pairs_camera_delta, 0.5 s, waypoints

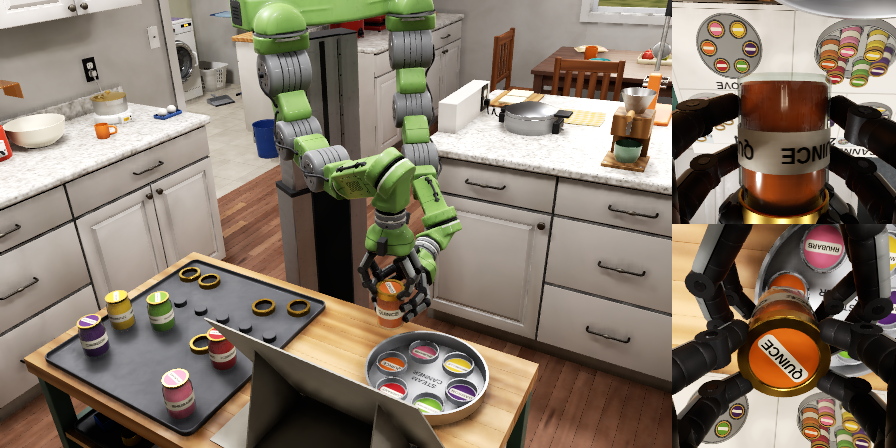R 111 128 1199, 4 88 47, 90 16 -39, 40, tips 19 -28 146, 18 28 145, -18 28 145, -18 -28 145. L 115 172 1227, -51 69 -52, 83 22 -52, 50, tips 19 33 146, 18 -33 146, -18 -33 146, -18 33 146. Base. Camera 883, -5 -89 -46

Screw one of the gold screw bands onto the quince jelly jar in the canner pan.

R: position x=+0 y=+0 z=+0 rotation rx=+0.3 ry=+12.8 rz=+6.3 grip=-15 thumb thumb_x=+0 thumb_y=+29 thumb_z=-12 index index_x=+4 index_y=-42 index_z=-20 middle middle_x=+4 middle_y=-42 middle_z=-21 ring ring_x=+4 ring_y=+40 ring_z=-18 | L: position x=+0 y=-1 z=+2 rotation rx=-0.1 ry=+0.1 rz=-0.1 grip=-14 thumb thumb_x=+0 thumb_y=-30 thumb_z=-11 index index_x=+0 index_y=+42 index_z=-17 middle middle_x=+0 middle_y=+42 middle_z=-17 ring ring_x=+0 ring_y=-42 ring_z=-18 | base forward=+0 left=+0 turn_left=+0.1
